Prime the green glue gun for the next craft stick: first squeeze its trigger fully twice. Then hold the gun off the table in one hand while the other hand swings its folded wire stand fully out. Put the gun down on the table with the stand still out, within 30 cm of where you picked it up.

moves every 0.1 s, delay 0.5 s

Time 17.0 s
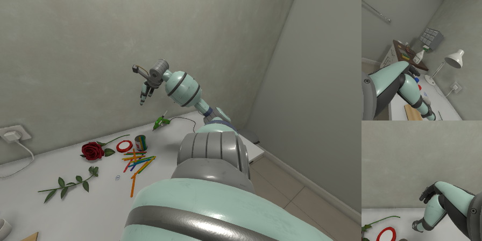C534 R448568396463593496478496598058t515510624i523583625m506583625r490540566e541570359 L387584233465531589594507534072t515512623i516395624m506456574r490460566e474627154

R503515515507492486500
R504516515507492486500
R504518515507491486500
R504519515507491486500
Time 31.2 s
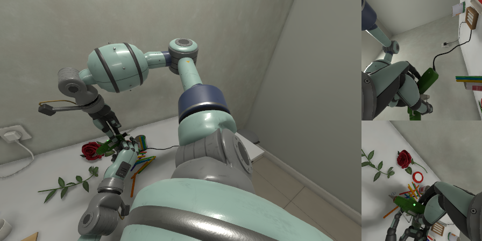C534 R438578332542587476462541583021t515526624i524562626m506563625r490543556e503512360 L443586328443517581435551444047t515496624i515411626m506456574r490460566e432605198

L504498501t501479497i502520496m500500497r500500497e495495502
L504497501t502465491i504533490
L503497501t503462490i505534489m500500497r500500497
L503497501t502461487i505535487m500500497r500500497
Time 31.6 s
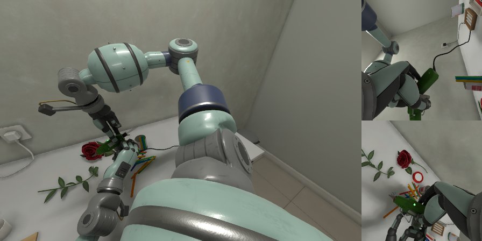C534 R438577332542587476462541583021t515526624i524562626m506563625r490543556e503512360 L443586328443517581435551444033t515487625i515422626m506456574r490460566e430603199

Lt501464487i505534486m500500497
Lm500500497r500500497
Rt505527491 Lt501463486m500500497r500499497
Lm500500497
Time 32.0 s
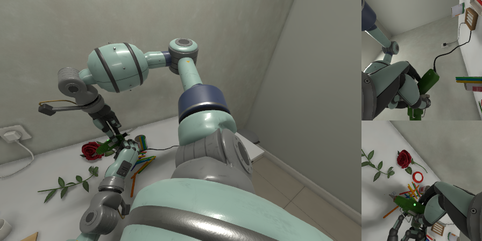C534 R438577332542587476462541583021t516526624i524562626m506563625r490543556e503512360 L444585328443517581435551444022t516480624i515430625m506457571r490460564e429601200

Li503533486m500500497r500499497
hold
Lm500499498r500499498
hold
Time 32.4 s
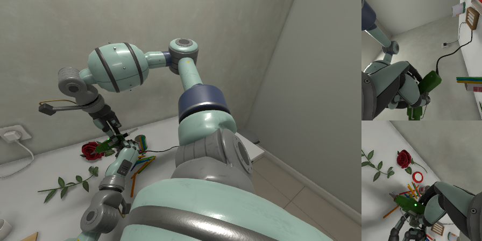C534 R438577332542587476463541583021t515526624i524562626m506563625r490543556e503512360 L444585328443517580436552443020t517479624i518431625m506456567r490459560e429601200

Lt501472491i504526491
L501499499t500490498i501509498m500501500
Lt500501500i500499500m500501501r500501501
L500500498
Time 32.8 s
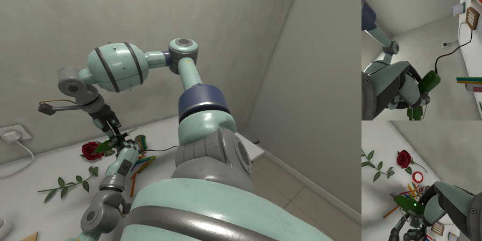C534 R438577332542587476462541583021t516526624i524562626m506563625r490543556e503512360 L444585328443517580436551443020t517479624i515431625m506456564r490458557e429601200

L499500498i501502500
L499501498t500494499
L500501498t500495499i501503499
Lt499499499i500500499m500500503r500500502
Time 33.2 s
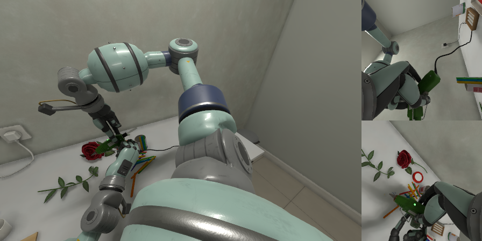C534 R438577332542587476462541583021t516526624i524562626m506562625r490543556e503512360 L444585328443517581435551444030t518486625i514425625m506456564r490458557e429601200

L500500499t499501500i501495500m500500506r500501505
Lt499504500i501491500m500500506r500501506
Lt499504500i501490500m500500506r500501506
Lt499503500i500496500
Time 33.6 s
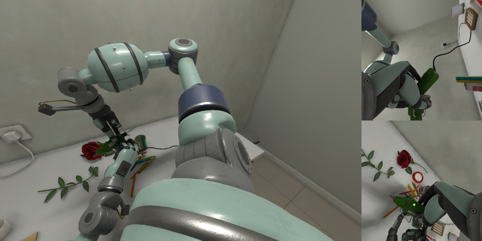C534 R438578332543587476462541583021t516526624i524562626m506562625r490543556e503512360 L443586328443517581435551444033t517488624i515422625m506456565r490459557e429601199

Li499501500m500500503
Lt500496500i499503500r500500501
Lt500492500i500506500r500500501
L501499499500499499500t500489500i500508500
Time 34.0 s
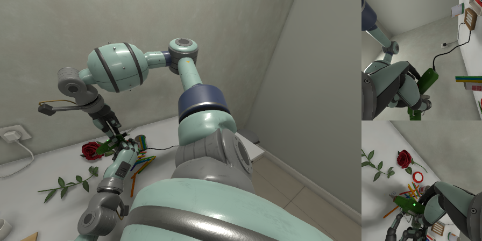C534 R438577332542587476462541583021t516526624i524562626m506562625r490543556e503512360 L443586328443517581435551444042t515491624i516412625m506457572r490460564e429602199

Lt500489500i500510500
L503498500t500502500i500504500
Lt501489499i501514499m500500499r500500499
L503498501t502473494i503527494m500500497r500500497
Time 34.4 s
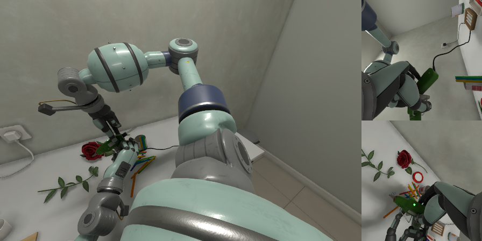C534 R438577332542587476462541583021t516526624i524562626m506562625r490543556e503512360 L443586327443517581435551444035t515487624i515417625m506457574r490460566e429602199

Rm499490496 L503497501t504461488i505536489
L503497501t503463489m500500497r500500497
L503497501t503464487i504534487m500500497r500500497
L504498501m500500497
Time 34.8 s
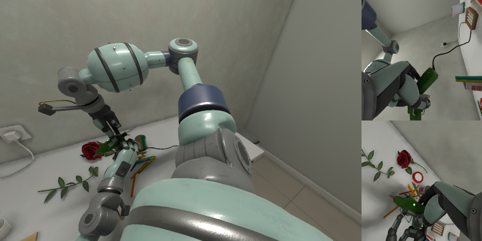C534 R438577332543587476462541583021t516526624i524562626m506562625r490543556e503512360 L443586328443518580436552443033t515487624i515421625m506457574r490460566e429602199

Lt502464487m500500497r500500497
L503498500i501532488m500500497r500499497
L503498500
Lt502463486m500500497r500499498
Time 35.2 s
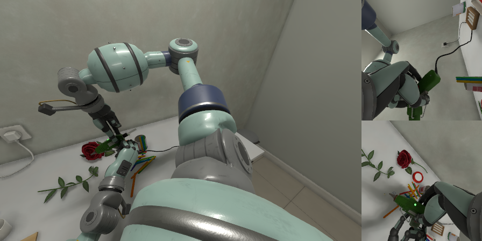C534 R438577332543587476462541583021t515526624i524562626m506563625r490543556e503512360 L443585328443518580436552443020t517478624i518429625m506457570r490460562e429601200

hold
hold
L501499500500501501500t501480495i502517495
L501499499t500501500i500501500m500500501r500500501
